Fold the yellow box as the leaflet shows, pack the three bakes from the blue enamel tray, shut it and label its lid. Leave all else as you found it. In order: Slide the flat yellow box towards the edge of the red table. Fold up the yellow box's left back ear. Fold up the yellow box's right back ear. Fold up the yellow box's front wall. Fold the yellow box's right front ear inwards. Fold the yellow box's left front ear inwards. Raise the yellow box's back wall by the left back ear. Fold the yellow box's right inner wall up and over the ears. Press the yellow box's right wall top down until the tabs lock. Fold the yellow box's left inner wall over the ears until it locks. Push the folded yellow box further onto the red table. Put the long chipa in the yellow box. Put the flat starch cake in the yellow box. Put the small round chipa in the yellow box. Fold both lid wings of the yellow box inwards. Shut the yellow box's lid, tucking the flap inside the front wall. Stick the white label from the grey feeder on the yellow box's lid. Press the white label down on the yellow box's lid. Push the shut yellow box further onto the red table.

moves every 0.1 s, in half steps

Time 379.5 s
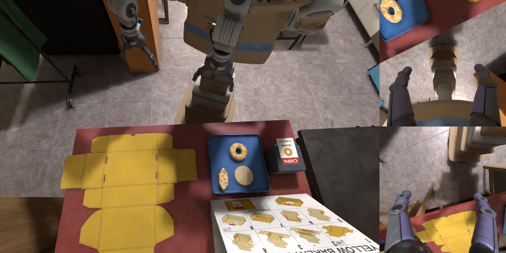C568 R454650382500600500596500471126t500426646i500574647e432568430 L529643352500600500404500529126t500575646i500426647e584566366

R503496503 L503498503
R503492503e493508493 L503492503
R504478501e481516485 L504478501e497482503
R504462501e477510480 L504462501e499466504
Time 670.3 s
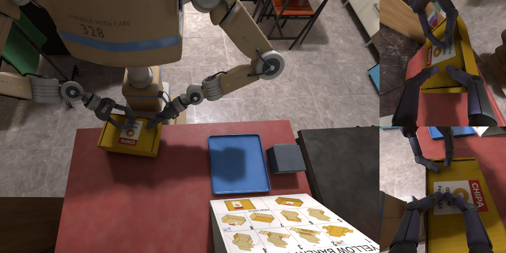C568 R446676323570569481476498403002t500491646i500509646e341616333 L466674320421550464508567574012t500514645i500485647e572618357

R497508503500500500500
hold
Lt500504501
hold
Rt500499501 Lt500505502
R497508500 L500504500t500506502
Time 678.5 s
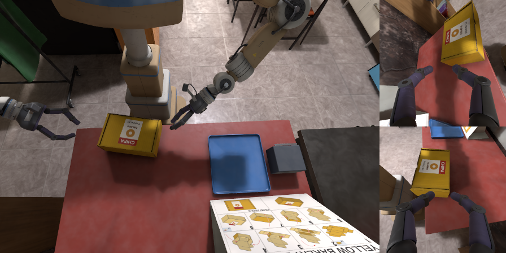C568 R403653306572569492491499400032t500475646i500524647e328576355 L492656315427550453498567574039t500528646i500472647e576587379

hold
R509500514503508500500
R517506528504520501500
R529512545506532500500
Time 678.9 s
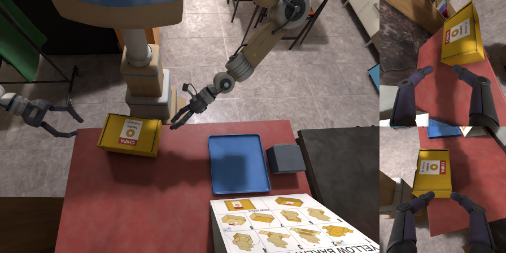C568 R405655309571570487481501402032t500475646i500524647e326577358 L492656315427550453498567574039t500528646i500472647e576587379

R539514558508542500500
R550518572510552501500
R560522582511562500500
R566522587513568498500e521566521
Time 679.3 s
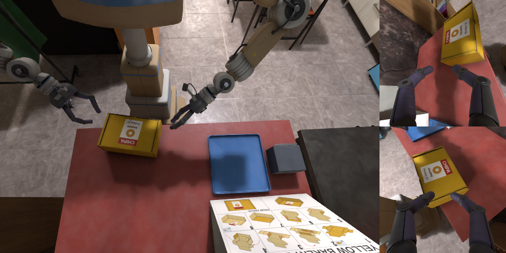C568 R415659322563571469450507414032t500475646i500524647e324586365 L492656315427550453498567574039t500528646i500472647e576587379

R564522586513566498500e543578514
R560522579511562500500
R556522569510558501500e574608539
R554530553510556501500e596608542
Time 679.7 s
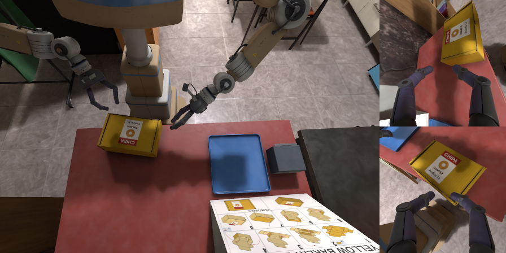C568 R427664337545575451417514446032t500475646i500524647e335605370 L493656315427550453498567574039t500528646i500472647e576587379

R553542535511552503500e622584513
R552554515511550503500
R554556497507546501500
R552554487504542501500
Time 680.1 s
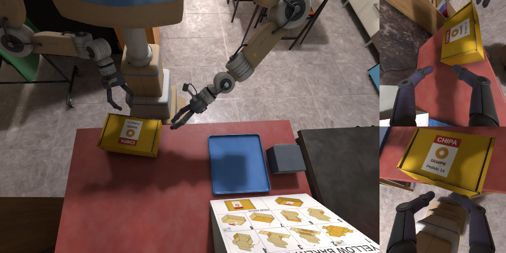C568 R439676341524580445403517484032t500475646i500524647e359619373 L493657315427550453498567574039t500528646i500472647e576587379

R549552484504540501500
R532538481504528501500e575526538
R511520477501512501500e536518535 L497496503
R496508470
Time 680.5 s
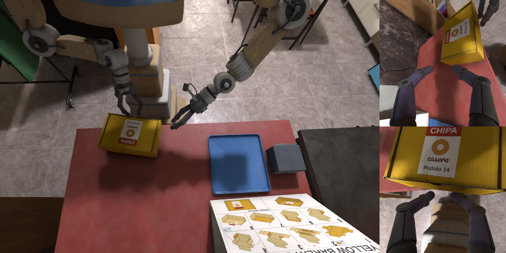C568 R445683337513582445401516501032t500475646i500524647e374624379 L493656315427550453498567574039t500528646i500472647e576587379

R491500466497494500500
R493498468497492500500
R494498469500490500500
R494496472500490500500
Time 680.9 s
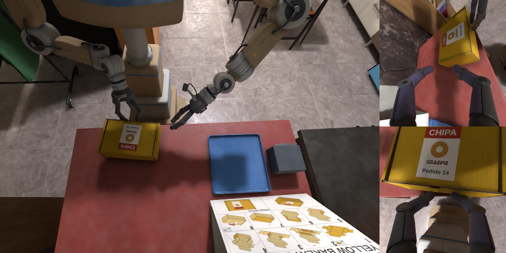C568 R443683329516582445401516495032t500475646i500524647e373625382 L493656315427550453498567574039t500528646i500472647e576587379

R493496473499492499500
R493496473499492499500
R493498476500492500500
R494498477500492500500
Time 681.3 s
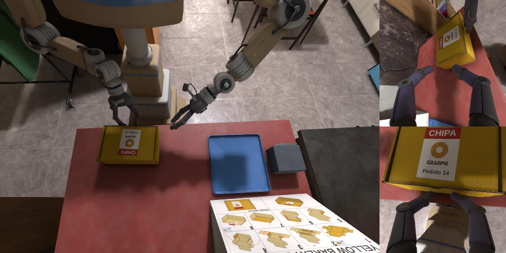C568 R442683324519582446402516489032t500475646i500524647e371626383 L493656315427550453498567574039t500528646i500472647e576587379

R494498477499492499500i500501500
R494496483
R496496493
hold
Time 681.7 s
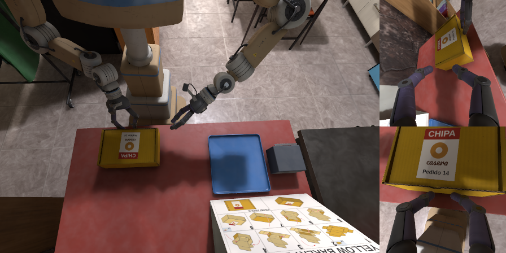C568 R442683321521582446402516487032t500475646i500524646e371626384 L493656315427550453498567574039t500528646i500472647e576587379

R499498501
hold
R499492510
R497484523e489498497
R487472530e476496496
R473454527e462494496
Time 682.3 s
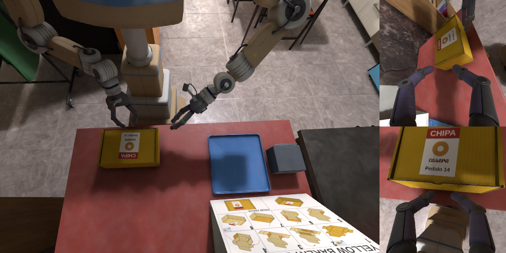C568 R441680324521582446402517487032t500475646i500524646e368625384 L493656315427550453498567574039t500528646i500472647e576587379

R461440526e453492496
R455434523e449488495
R453434522501500501500e452486492
R458440517e458484492
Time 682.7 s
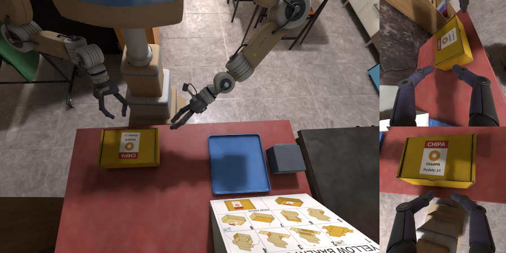C568 R434669328522582446402517486032t500475646i500524646e357623382 L493656315427550453498567574039t500528646i500472647e576587379

R468454513
R479466510
R487480507
hold
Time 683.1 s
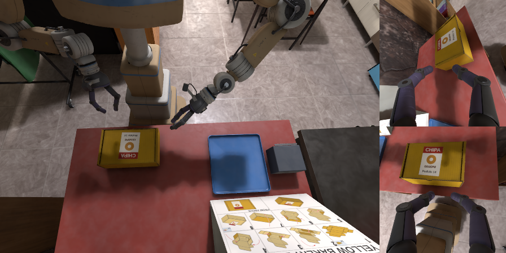C568 R428661330521582447402516486032t500475646i500524646e352620380 L493656315427550453498567574039t500528646i500472647e576587379

hold
hold
hold
hold
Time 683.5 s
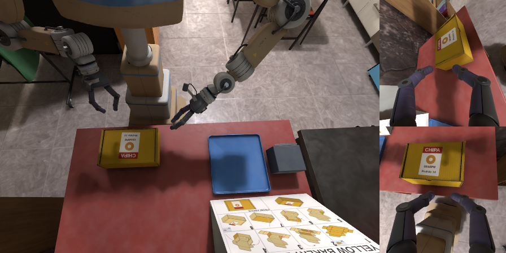C568 R428660330521582447402516487032t500475646i500524646e352620380 L493656315427550453498567574039t500528646i500472647e576587379

hold
hold
hold
hold
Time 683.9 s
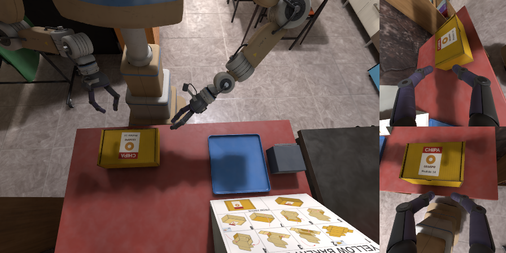C568 R428660330521582447402516487032t500475646i500524646e352620380 L493656315427550453498567574039t500528646i500472647e576587379

done
